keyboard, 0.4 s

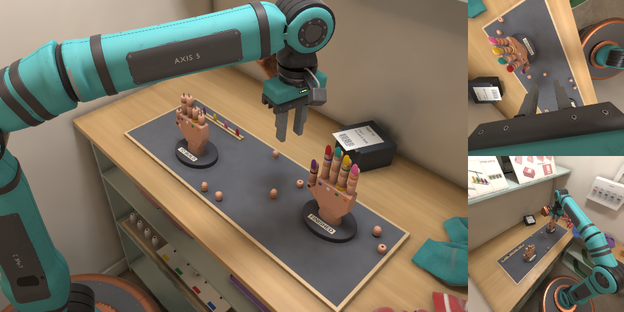R 108 488 633, 0 100 1, -86 0 -50, 31. Camera 1604, 0 66 75, 100 0 0

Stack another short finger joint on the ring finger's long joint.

> d95 f19 s51 e4
